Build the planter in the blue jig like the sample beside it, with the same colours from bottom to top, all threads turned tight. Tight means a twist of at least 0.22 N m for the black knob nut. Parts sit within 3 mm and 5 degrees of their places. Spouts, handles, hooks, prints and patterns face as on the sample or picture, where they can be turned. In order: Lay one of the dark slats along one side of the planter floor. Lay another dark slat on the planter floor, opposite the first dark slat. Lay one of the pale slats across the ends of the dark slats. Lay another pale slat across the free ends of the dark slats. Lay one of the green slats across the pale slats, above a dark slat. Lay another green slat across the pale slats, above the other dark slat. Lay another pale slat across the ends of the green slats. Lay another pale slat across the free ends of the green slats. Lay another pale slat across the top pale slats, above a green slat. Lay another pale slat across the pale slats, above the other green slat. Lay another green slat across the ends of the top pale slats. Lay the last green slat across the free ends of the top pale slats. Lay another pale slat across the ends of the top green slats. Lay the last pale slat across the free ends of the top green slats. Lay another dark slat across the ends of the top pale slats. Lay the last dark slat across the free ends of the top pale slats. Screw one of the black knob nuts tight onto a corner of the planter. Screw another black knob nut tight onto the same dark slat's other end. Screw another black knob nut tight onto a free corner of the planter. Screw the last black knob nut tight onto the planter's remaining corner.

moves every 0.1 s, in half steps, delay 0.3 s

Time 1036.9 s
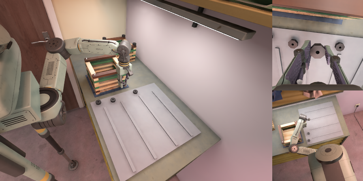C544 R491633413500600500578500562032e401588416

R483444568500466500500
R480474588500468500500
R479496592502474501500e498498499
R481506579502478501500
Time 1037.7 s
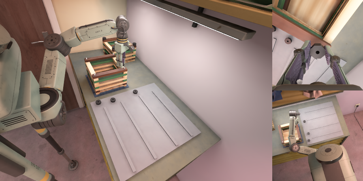C544 R485615439500600499548501588032e403582413

hold
hold
hold
R501500498500498500500
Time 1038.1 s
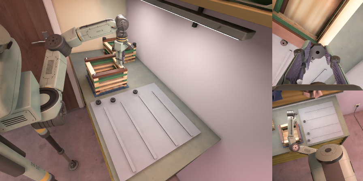C544 R484615443500600500545500589032e403583413

R504500498500496500500
R507500497500492500500
R509500497500488500500
R511500495500484500500
R512500493501482498500
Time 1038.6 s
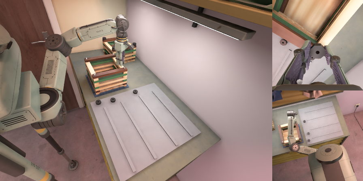C544 R484615442500600500543500591032e404583413

R513500492501482498500e506488494
R513500492500482500500
R514498493498482499500
R513500494498482499500
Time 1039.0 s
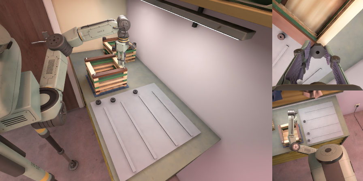C544 R487615441500600501531499595032e405581413

R511502495500484500500
R508504496500488500500
R505508496500494500500
R501516498500496500500
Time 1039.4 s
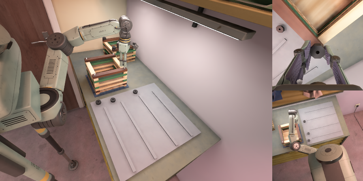C544 R490616440500600500518500598032e407580412

R500518500
R500516500
R500512500
R500510500
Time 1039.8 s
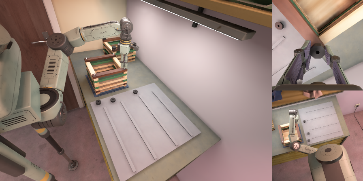C544 R490618439500600500514500599032e407581413

hold
hold
R500504500500524500500
R500504500500552500500e501510506
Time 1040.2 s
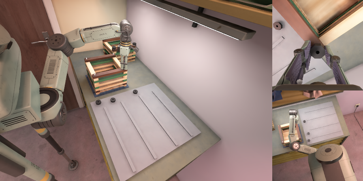C544 R490620439500600500514500599032e407582413

R500504500500578500500
R500504500500598500500
R500504500500604500500e503528514
R500504500500608500500
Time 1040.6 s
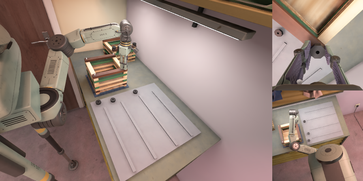C544 R490620439500600500547500588032e407584415

R500504500500610500500e505524511
R500504500500610500500
R498504499500610500500e505522511
R498504499500608500500e497500501
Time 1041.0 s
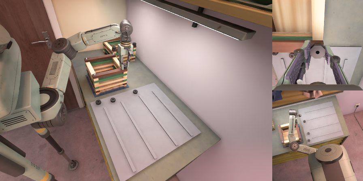C544 R490620439500600500595500531032e408590417

R498504499500606500500e497496498
R498504499500608500500
R498504499500608500500e497500501
R498504499500608500500e498492499
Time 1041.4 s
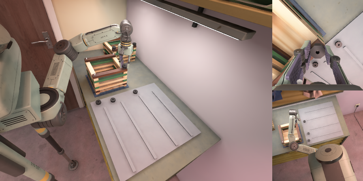C544 R491620439500600500589500454032e409591418

R498504499500608500500
R497504501500606500500e497500501
R497504501500608500500e497494498
R497504501500608500500
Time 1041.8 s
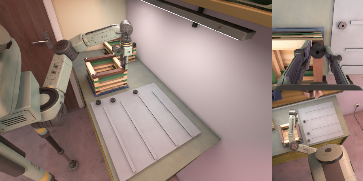C544 R491620439500600500530500405032e409592418

R497504501500610500500e500498500
R497504501500610500500e497494498
R497504501500608500500
R497504501500606500500e500496500
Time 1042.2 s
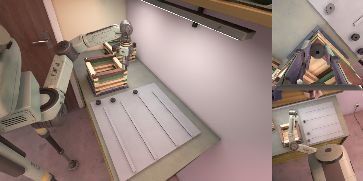C544 R491620439500600500453500412032e409592418

R498504503500606500500e497492498
R498504503500608500500
R498504503500608500500e498498499
R499504502500610500500e495492497
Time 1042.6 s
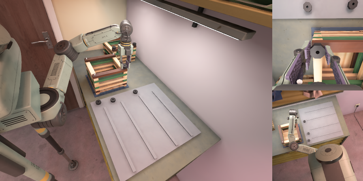C544 R491620439500600500404500471032e409591418

R499504502500606500500
R499504502500606500500e501506503
R499504502500588500500e496490495
R501504503500568500511
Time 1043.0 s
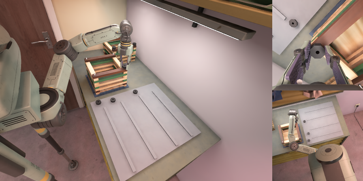C544 R490620439500600500412500548032e409593419

R501504503500542500500
R499502502500520500500
hold
hold
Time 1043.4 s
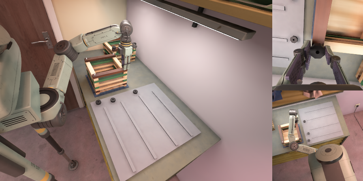C544 R491621439500600500446500584038e409593418

hold
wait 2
R500500500500476500500e496488495
R500500500500450500500
R500500500500424500500e494484494
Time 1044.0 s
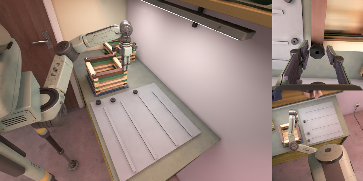C544 R490621439500600500448500586043e409593419

R500500500500404500500e494478491
R500500500500394500500
R501500498500392500500e494472487
R500500500500392500500
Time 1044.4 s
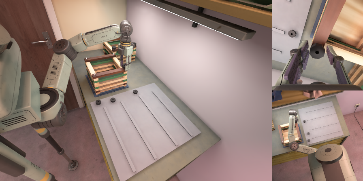C544 R490621439500600500413500549043e408589417

R500498500500396500500e496472485
R500500500500396500500e498484492
R500500500500394500500
R500500500500392500500e498498499
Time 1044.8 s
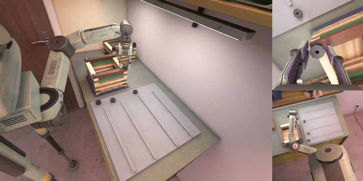C544 R490621439500600500404500472043e407583414

R500500500500392500500e501506503
R500500500500394500500
R500500500500392500500e502506504
R500498500500394500500
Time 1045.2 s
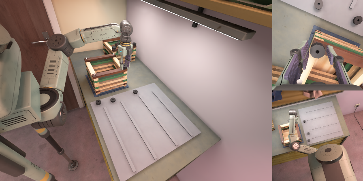C544 R490621439500600500452500412043e407583414

R500500500500394500500e502506504
R500500500500394500500
R501500498500394500500e502500501
R500500500500394500500
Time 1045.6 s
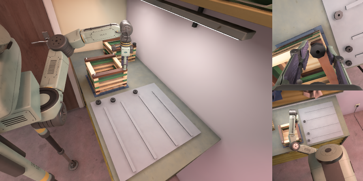C544 R490620439500600500529500404043e407583414

R500500500500394500500e501498498
R500500500500394500500e502506504
R500500500500394500500
R500500500500394500500e502502501
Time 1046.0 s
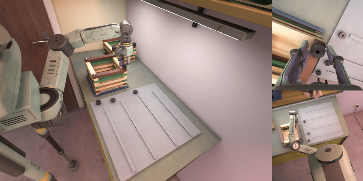C544 R490621439500600500588500453043e407583414

R500498500500394500500
R502500501500394500500e502502501
R500500500500392500500
R500500500500392500500
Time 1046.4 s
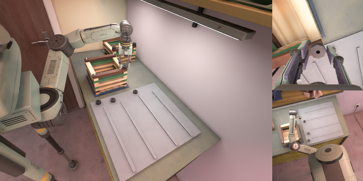C544 R490620439500600500596500529043e407583414

R500498500500396500500
R500500500500414500500e501506503
R500500500500434500479
R500502500500460500500
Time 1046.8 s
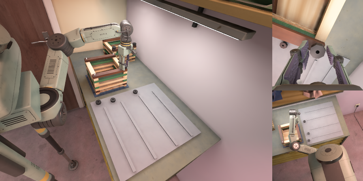C544 R491620439500600500547500588043e407580413

R500500500500480500500
hold
hold
R500500500500524500500
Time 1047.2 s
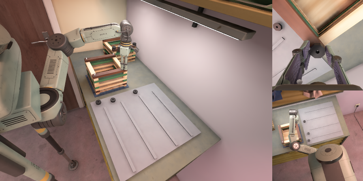C544 R491620439500600500515500599033e407581413

R500500500500552500500
R500500500500578500500
R500500500500596500500e504524512
R500500500500602500500
